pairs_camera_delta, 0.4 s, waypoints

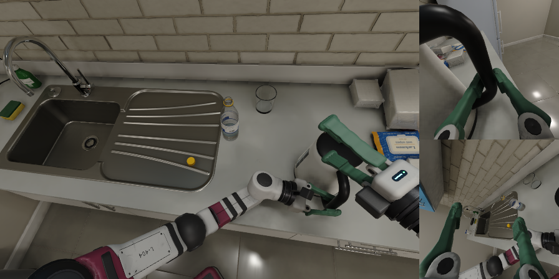R 209 7 374, -45 -59 67, 43 52 74, 100. L 348 187 607, 96 28 -6, -27 82 -50, 16. Camera 741, -12 -50 -86

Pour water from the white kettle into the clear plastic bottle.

R: position x=-1 y=-1 z=+1 rotation rx=+0.0 ry=+0.0 rz=+0.0 grip=+1 | L: position x=-1 y=-3 z=-1 rotation rx=+3.0 ry=+0.6 rz=-0.1 grip=-15
